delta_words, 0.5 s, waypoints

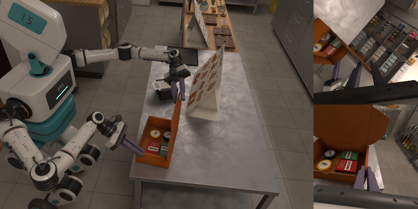R -26 950 723, 77 61 -18, -23 0 -97, 9. L 142 771 900, 5 31 -95, 74 -65 -18, 31. Base. Camera 1023, 3 67 74, 100 -5 0

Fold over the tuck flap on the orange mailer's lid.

R down 1 tipaway 0 close 9 L right 0 tipaway 0 close 31 B500500500
